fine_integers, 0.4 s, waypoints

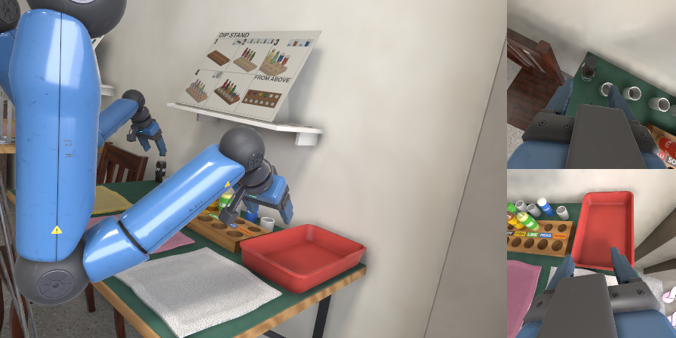R 484 -256 159, 74 20 -64, 26 -97 0, 70. L 668 477 143, 59 18 -79, 30 -95 0, 68. Base. Camera -108 -700 384, 74 64 -19, 67 -73 15
48385,-25623,15917,-27277,-3595,-12683,6987,66818,47719,14275,-28493,-4358,-9802,6799,0,0,0

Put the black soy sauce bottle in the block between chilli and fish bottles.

48411,-25644,15918,-27278,-3591,-12679,6987,72773,50271,6726,-28451,-4497,-9859,6299,11,-3,-1
